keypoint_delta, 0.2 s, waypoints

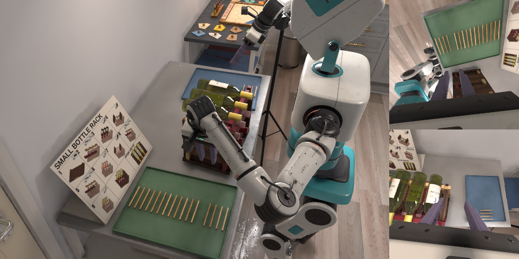R 170 695 1230, -43 88 19, 39 -1 92, 62. L 38 784 739, 10 97 24, -92 0 39, 30. Base. Camera 1060, 0 67 75, 100 1 0

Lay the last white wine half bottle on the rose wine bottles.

done
